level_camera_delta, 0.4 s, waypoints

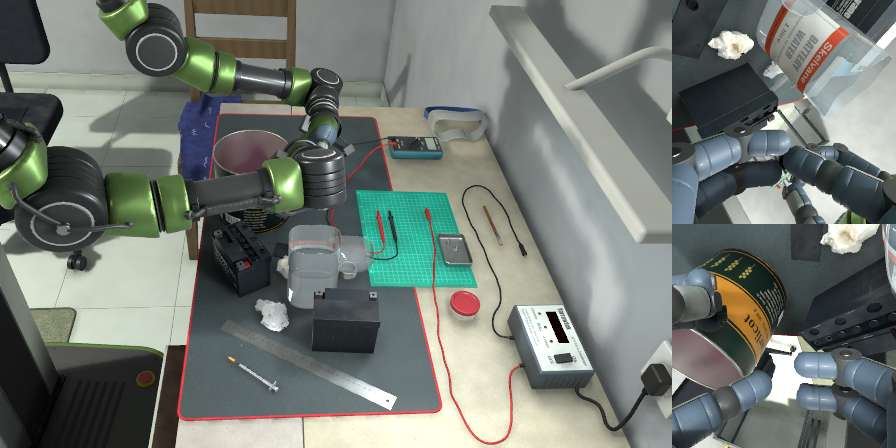R -66 680 821, -41 83 39, -12 38 -92, 14, tips 0 -16 130, 12 15 131, -12 15 130. L -17 693 857, -29 57 -77, 44 -64 -63, 0, tips 0 8 130, 12 -5 130, -12 -8 131. Base. Camera 862, 5 67 74, 100 -7 0

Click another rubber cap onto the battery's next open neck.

R520474515536518511500t500500500i500500500m500500500 L504464516473480522500t500498498i500500500m500504498 B500500500
